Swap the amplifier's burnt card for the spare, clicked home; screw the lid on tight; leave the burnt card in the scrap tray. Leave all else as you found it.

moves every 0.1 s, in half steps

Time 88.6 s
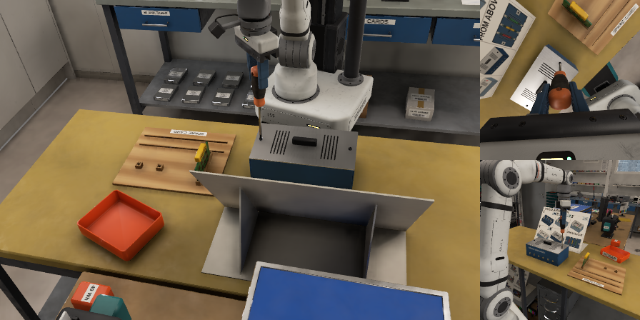C542 R501639477500600499452501588031e526582567

R496506502502374504500
R496506500502376504500
R494506501501376502500
R494506501502374504500
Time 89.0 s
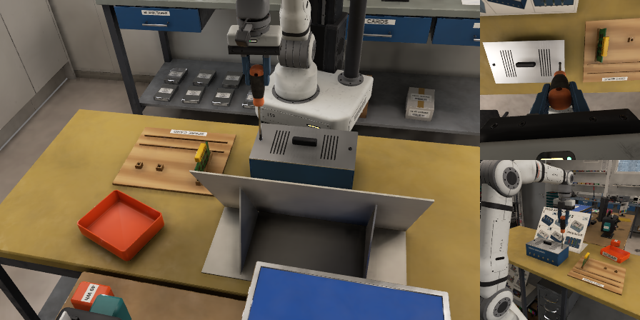C542 R500639477501600499400501507031e526582567

R495506498502374504500
R495506498502374504500
R495506498501374502500
R496506497501376502500
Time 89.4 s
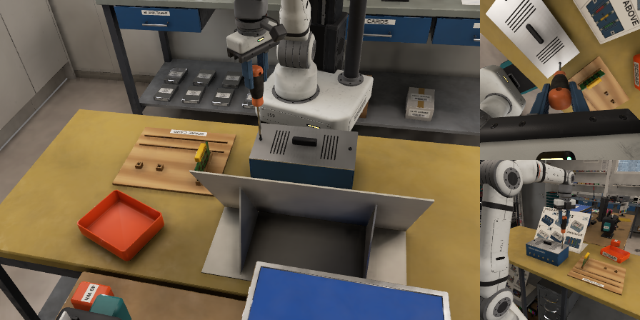C542 R500639477501600500425500434031e526582566

R498506496500376504500
R497506495500374504500
R497506495501374502500
R499506494501374502500
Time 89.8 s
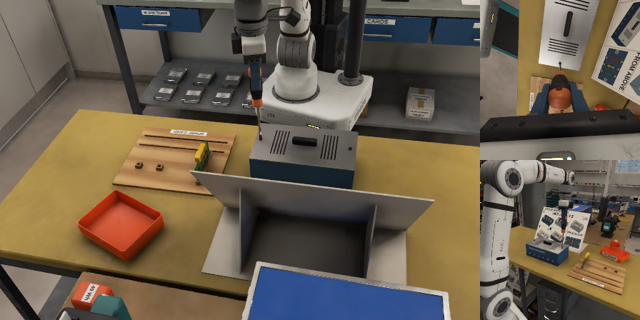C542 R499639476501600500515500401031e526583565

R500506496499382503500
R501506497499424503500
hold
hold
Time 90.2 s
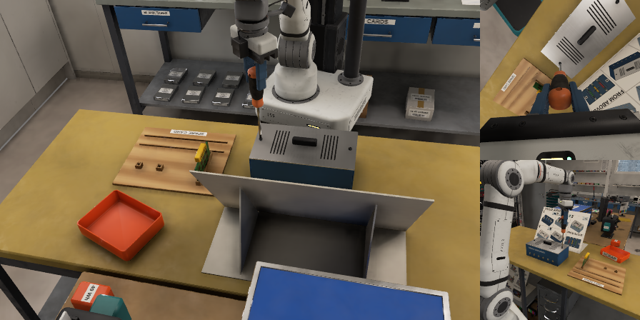C542 R500639475500600500556500417031e526583565

R500506500500498500500
hold
hold
R499494498
R500480500501500502500
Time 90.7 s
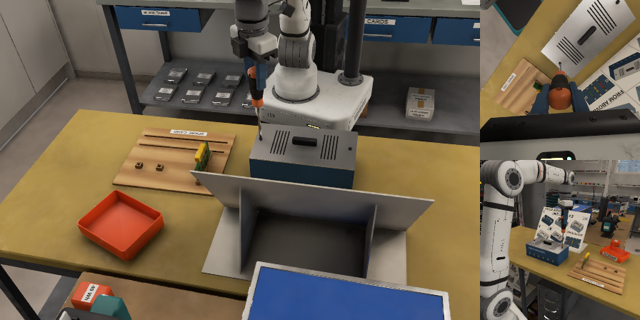C542 R499638475500600500556500417031e526583565

R504466500500510500500
R512460498500524500500
R528464492500558500500
R542472489500592500500
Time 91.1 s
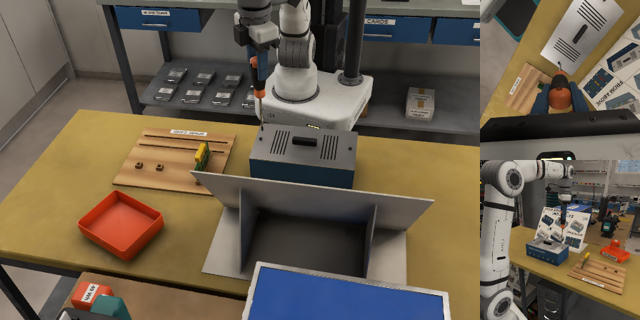C542 R502631475500600500538500407031e526583564

R551482489499612498500
R551492489499616498500
R550500487501618497500
R550502487501618497500
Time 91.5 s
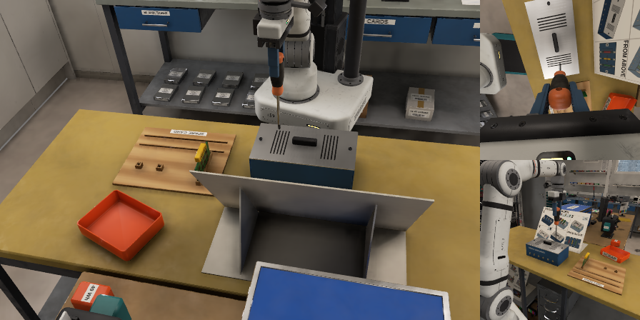C542 R513629472500600500457500410031e528583564

R550500487500618500500
R550498487500618500500
R551500489499618498500
R548500488499618498500
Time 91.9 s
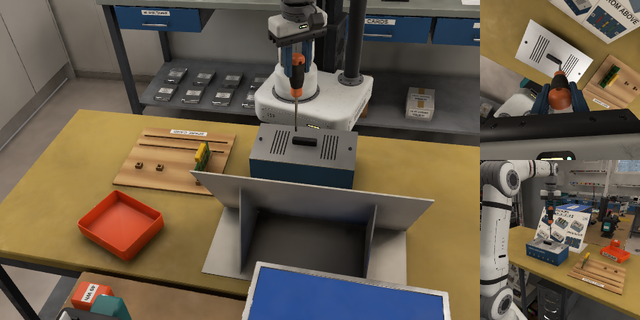C542 R523629470499600500404499473031e531583562

R549498490499618498500
R550498487499618498500
R548500488499618498500
R546500489501618497500
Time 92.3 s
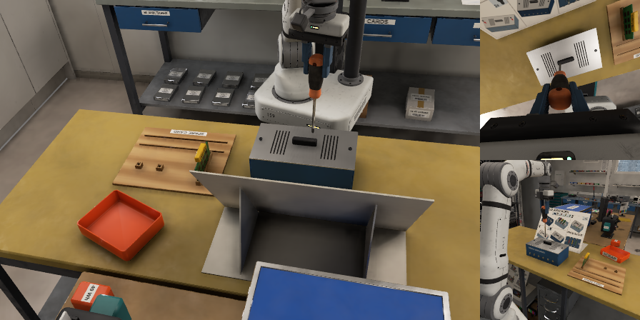C542 R534629467499600500416499555031e533584560

R548500488499618498500
R548498488499618498500
R549498490499618498500
R546500489499618498500
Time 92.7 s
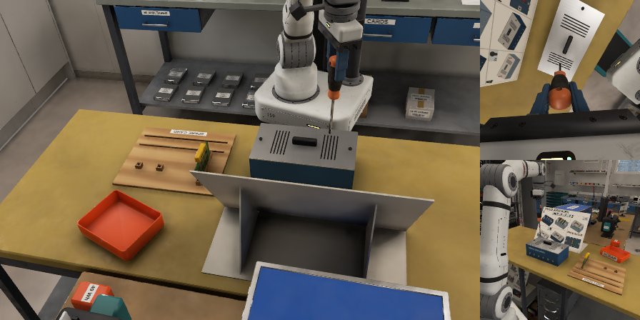C542 R544629465500600500487500599031e536585557

R546500489499616498500
R542500489499608498500
R534498491500584500500
R522500495502556499500
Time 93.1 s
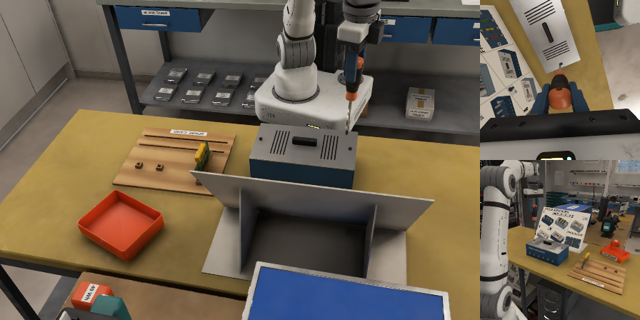C542 R552629463500600499553501585031e538586554

R512500498499528498500
R503498501499510498500
hold
hold
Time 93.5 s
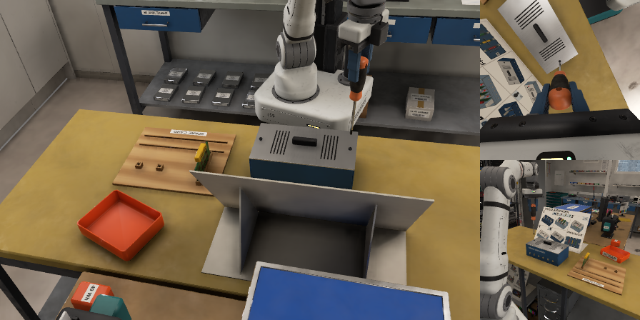C542 R554629463500600500568500574031e539586553

R501514497
R504528498
R504538498
R502538499
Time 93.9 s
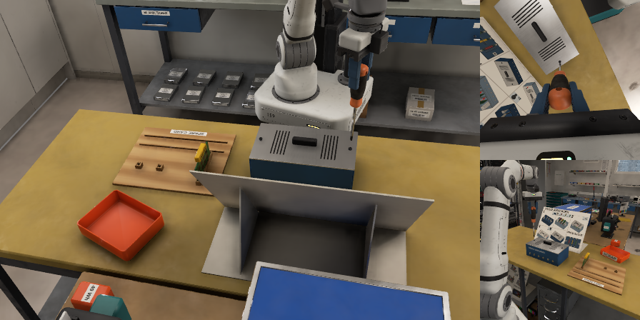C542 R554633462500600500568500574031e539586553

R500530500
R500520500
R500514500
R499512503500492500500
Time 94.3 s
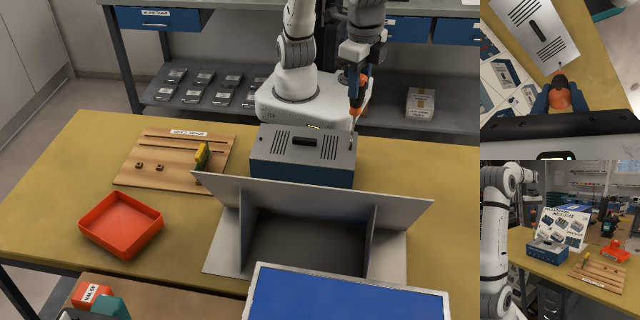C542 R554639462500600500568500574031e539586554

R501508502500452500500
R501508502501406502500
R502508504501382502500
R500508504501376502500
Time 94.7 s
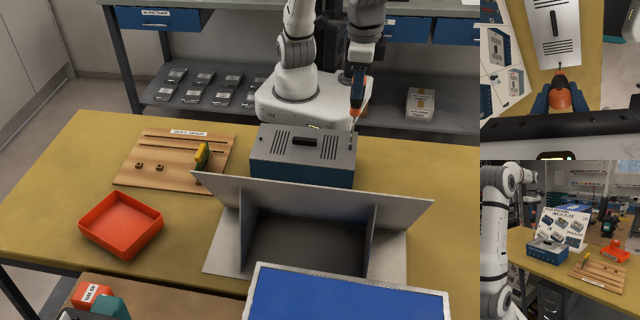C542 R555639463500600499519501598031e539586555

R500506504501376502500
R499506503502376504500
R497506504501376502500
R497506504501374502500
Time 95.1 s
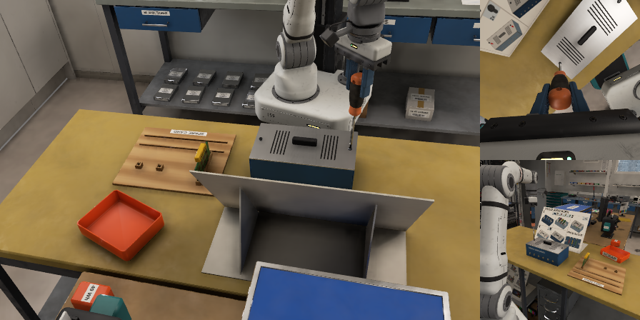C542 R554639463500600499435501576031e538585556

R496506502501374502500
R496506502502376504500
R496506500502376504500
R496506500501376502500
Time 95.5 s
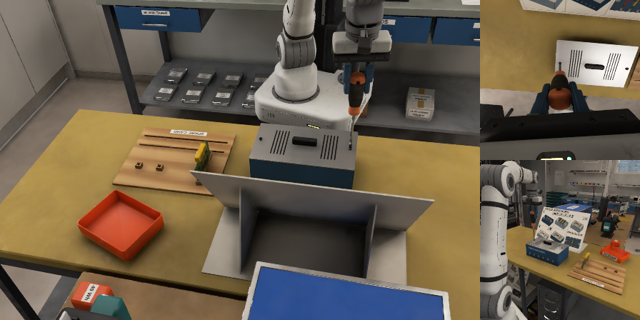C542 R554639464500600499400500496031e538585556

R495506498501376502500
R495506498501376502500
R496506497502376504500
R498506496502376504500
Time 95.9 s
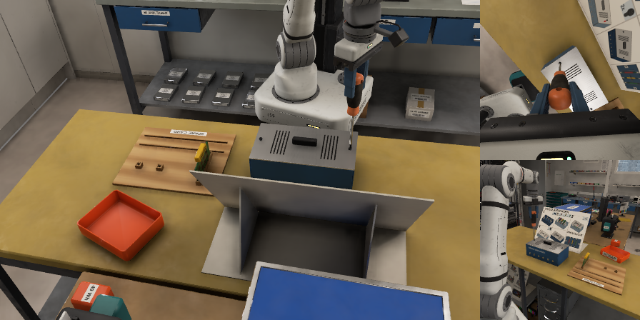C542 R553639463501600499432500427031e538585556

R498506496502376504500
R498506496501376502500
R498506496501376502500
R500506496501374502500
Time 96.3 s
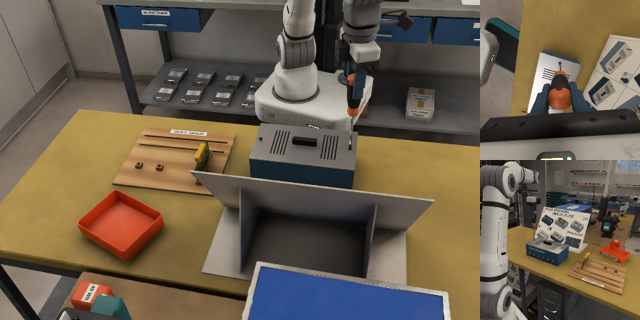C542 R553639463501600499525499403031e538586555

R503506496501374502500
R503504496501384502500
R502496499501426502500
R500490500501478502500
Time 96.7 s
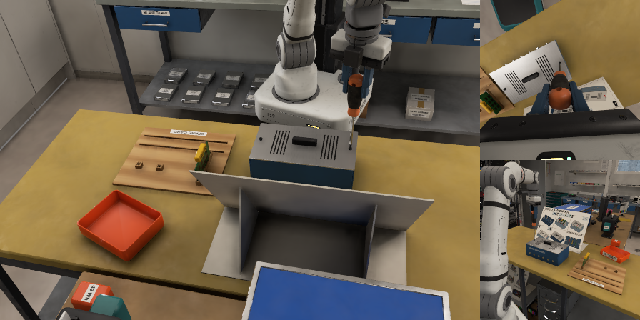C542 R553639462500600500585500447031e538586554

R498488501500544500500
R497492504500594500500
R497496504500618500500
R498498505500622500500
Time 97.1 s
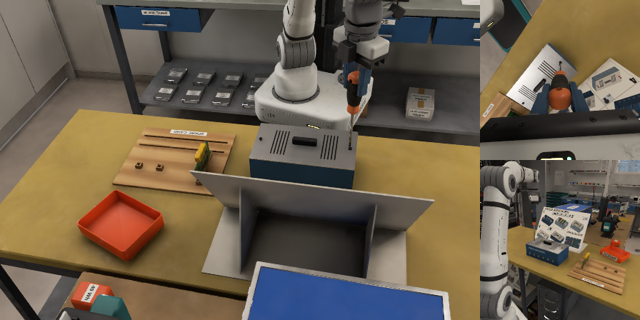C542 R553638462500600500545500411031e538586554

R500500504500622500500
R500500504499622498500
R502500504499624498500
R502498504502624499500
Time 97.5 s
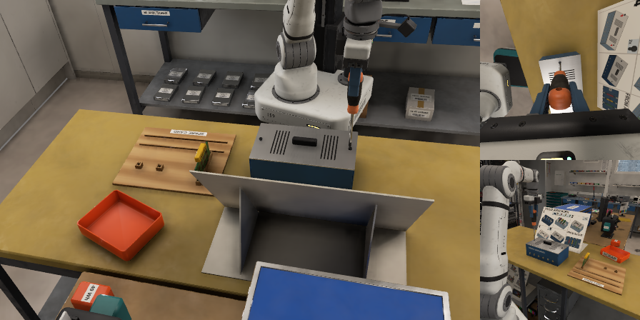C542 R553638463500600499459499409031e538586555

R504498503502622499500
R504500503500622500500
R504500503499624498500
R503500501499624498500
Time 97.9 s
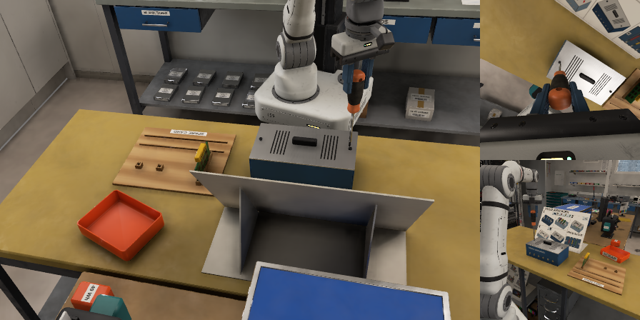C542 R554638464500600500403500475031e538586556

R503500501502624499500
R504500500502624499500
R505498497500622500500
R503498496499622498500
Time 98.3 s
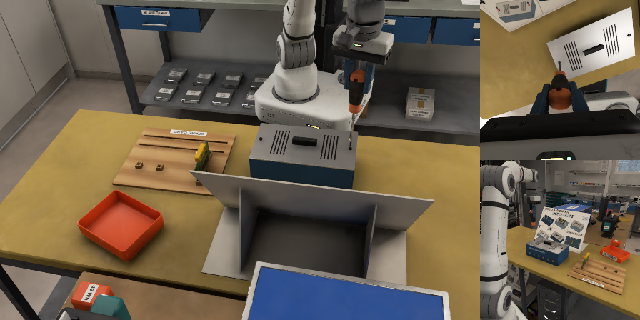C542 R554638463500600500420500560031e539586555

R501500497499624498500
R501500497500624500500
R501500497500624500500
R500500496500622500500
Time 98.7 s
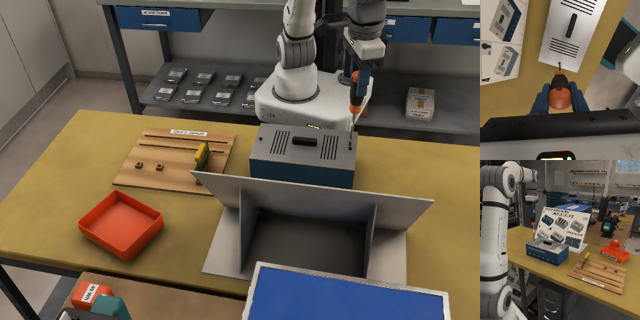C542 R555638463500600500485500599031e539586554

R498500496499622498500
R498502496499616498500
R499508498500574500500
R500512500500528500500
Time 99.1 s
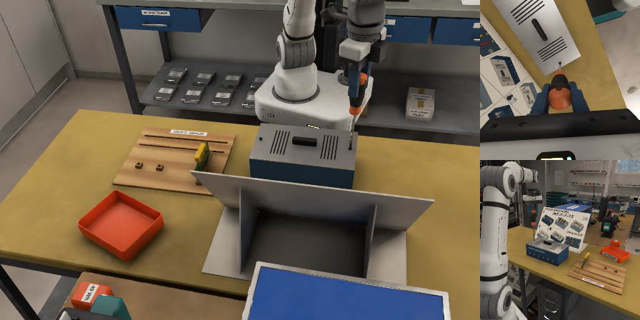C542 R554639462500600500566500575031e539586554

R500510500
hold
hold
hold
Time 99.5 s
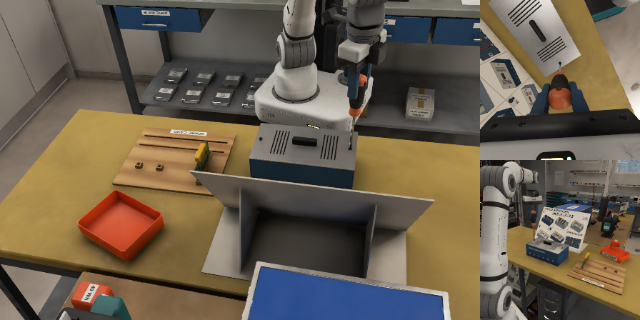C542 R554639462500600499568500574031e539586554

R501506502501450502500
R503506501501400502500
R501506502501378502500
R501506502501376502500
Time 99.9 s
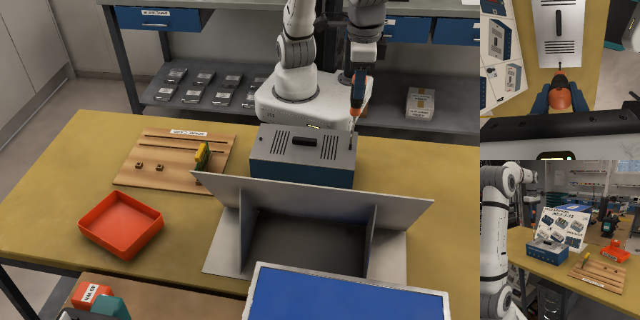C542 R555639462500600499518501598031e539586555

R500506504501374502500
R499506503501374502500
R497506504501374502500
R496506502501374502500
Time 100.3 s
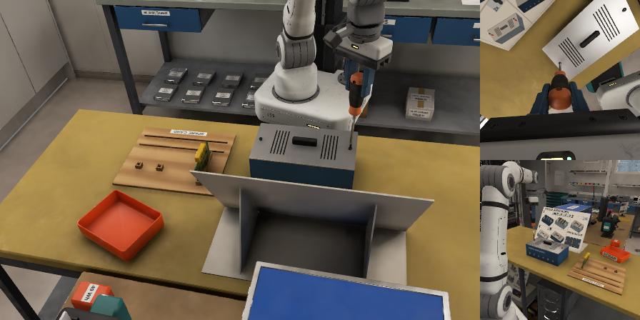C542 R554639463500600499427501568031e538586555

R496506502501376502500
R496506502501376502500
R496506500501374502500
R496506500501374502500
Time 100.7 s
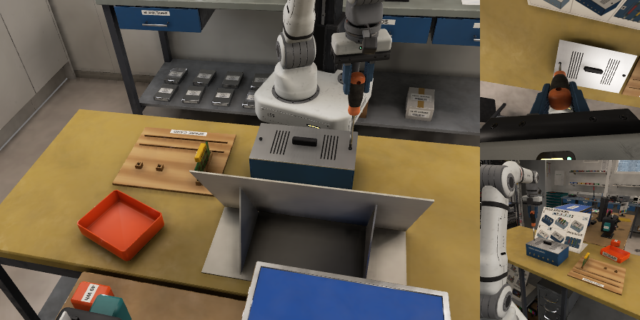C542 R554639464500600499401500485031e538585556

R495506498501374502500
R495506498501374502500
R496506497499374503500
R498506496499376503500
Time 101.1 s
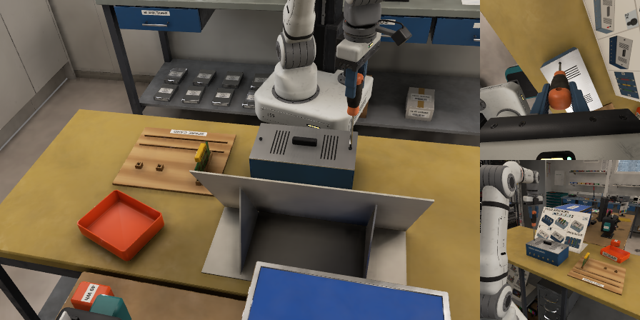C542 R553639463501600499449500414031e538586556

R498506496499376503500
R497506495501374502500
R500506496501374502500
R502506495499374503500
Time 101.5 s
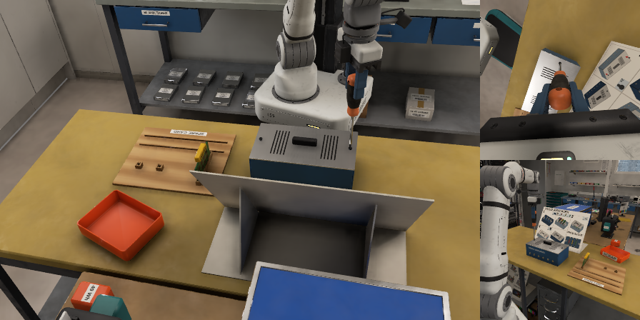C542 R553639462501600500535500406031e538586555

R503506496499374503500
R503506496501382502500
R501500497501424502500
R500494500500478500500
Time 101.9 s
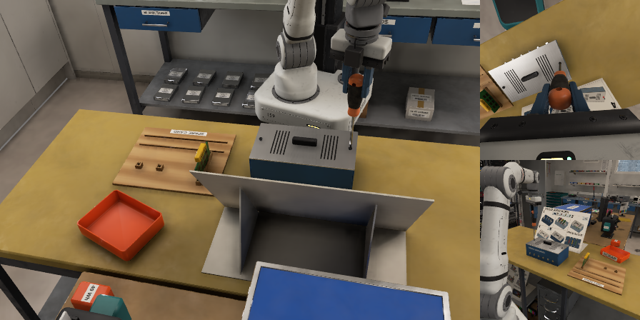C542 R553639462500600500585500448031e538586554

R498492501500542500500
R497492504500594500500
R497498504500618500500
R497500504500622500500
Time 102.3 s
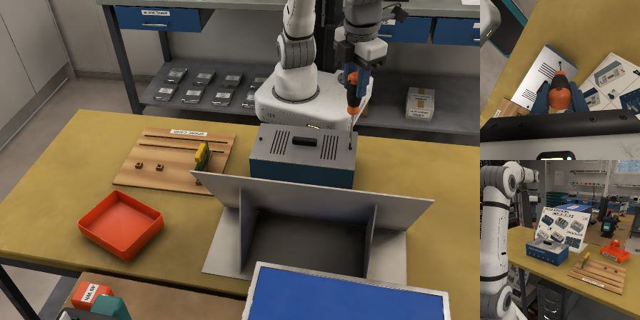C542 R553638462500600500535500406031e538586554

R500500504502622499500
R502498504502624499500
R502498504500624500500
R502500504500622500500
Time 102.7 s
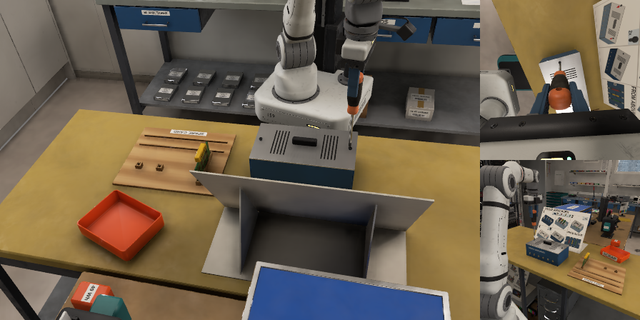C542 R553638463500600500449500414031e538586555

R503500505499622498500
R504500503499624498500
R504498503502624499500
R504500500502624499500
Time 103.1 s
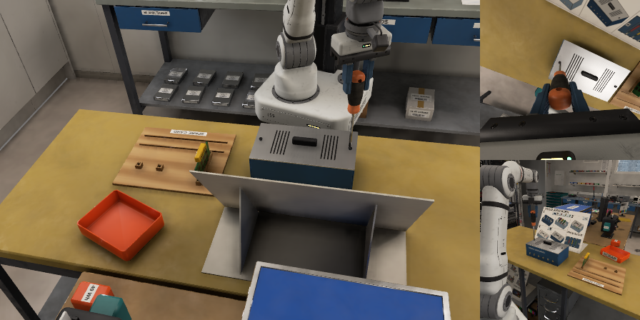C542 R553638464500600500403500475031e538586555

R504500498500622500500
R504500500500622500500
R504498500499624498500
R503500496499624498500
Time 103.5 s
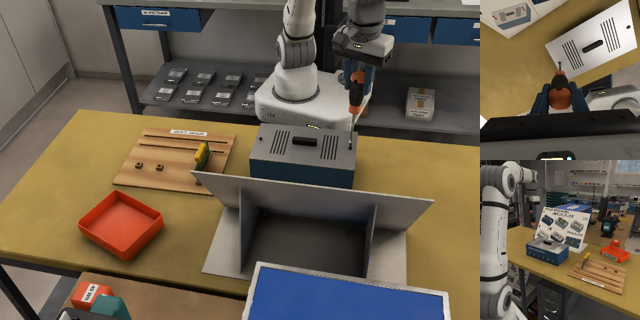C542 R554638463500600500427500569031e539586555

R501500497499624498500
R501500497500622500500
R501498497500622500500
R500498496500624500500
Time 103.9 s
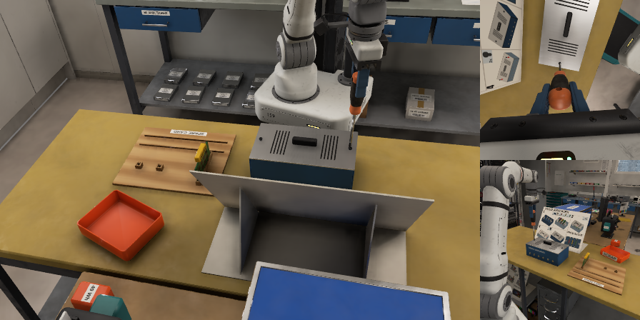C542 R555638463500600500507500600031e539586554

R498500496499624498500
R498502496499616498500
R499506498500574500500
R500510500500520500500
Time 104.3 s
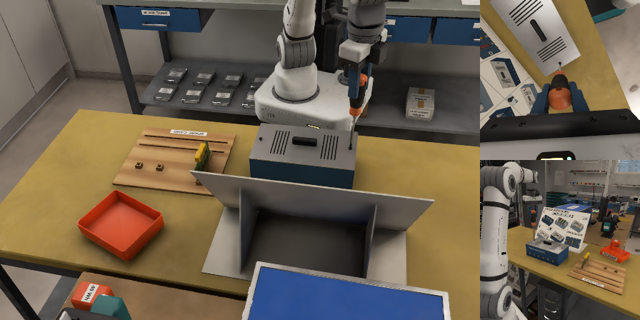C542 R554639462500600500567500574031e539586554

R501508502500454500500
R501508502501404502500
R501508502501380502500
R500506504501376502500
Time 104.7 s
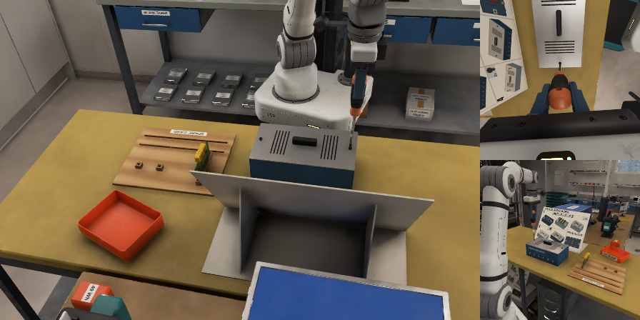C542 R555639463500600499507501600031e539586554

R500506504501376502500
R499506503501374502500
R497506504501374502500
R496506502501374502500
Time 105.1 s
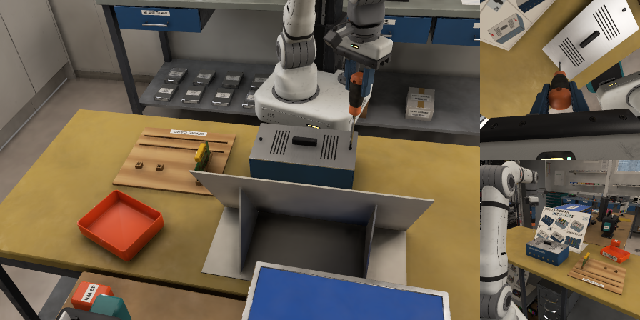C542 R554639463500600499427501568031e538586556

R496506502501376502500
R496506500501376502500
R494506501501374502500
R496506500501374502500
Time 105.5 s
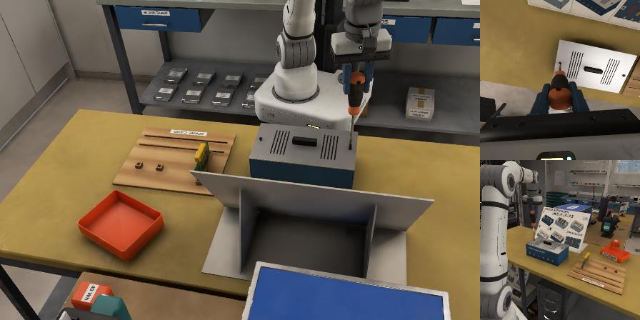C542 R554639464501600499401500485031e538585556

R495506498501374502500
R496506497501374502500
R496506497499374503500
R496506497499376503500
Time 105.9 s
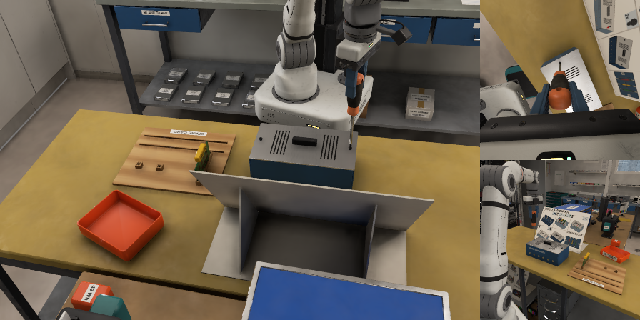C542 R553639463501600499450500414031e538586555

R498506496499376503500
R499506494501374502500
R500506496499374503500
R500506496499374503500
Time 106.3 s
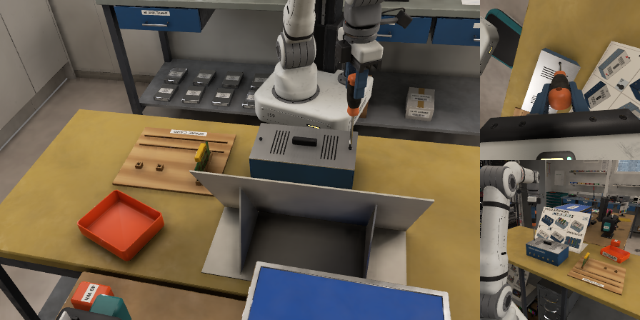C542 R553639462501600500536499407031e538586555

R501506497499374503500
R502506495501382502500
R501500497501424502500
R500494500
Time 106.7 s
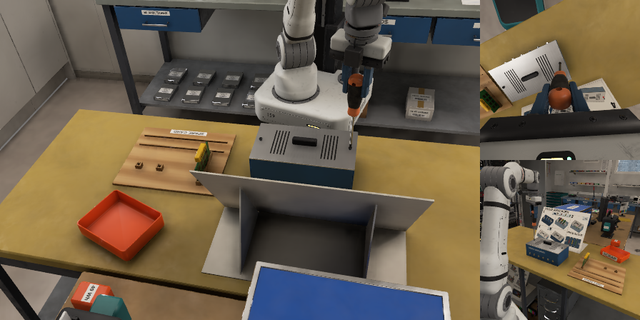C542 R553639462500600500586500448031e538586554

hold
R500494500
hold
hold
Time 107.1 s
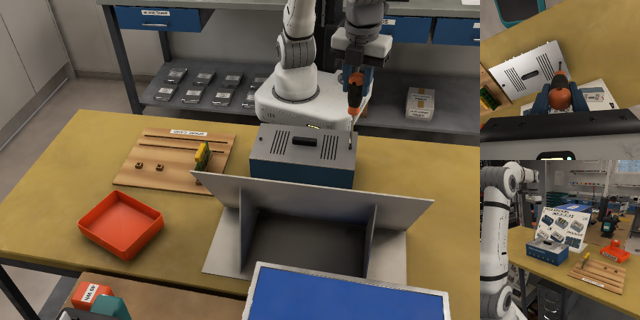C542 R553638462500600500586500449031e538586554

R499498503500548500500
R497498504500598500500
R497498504500622500500
R497498504500622500500
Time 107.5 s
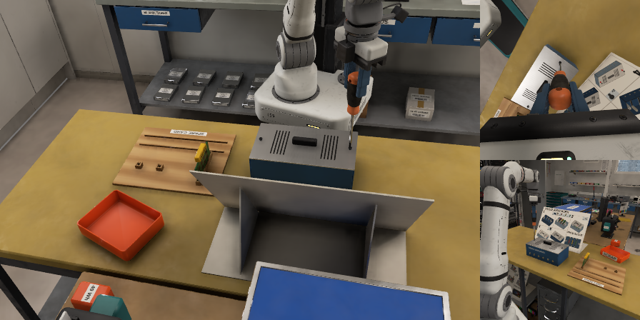C542 R553638462500600500535500406031e538586554

R500500504500622500500
R500500504499624498500
R500500504499624498500
R500498504502624499500
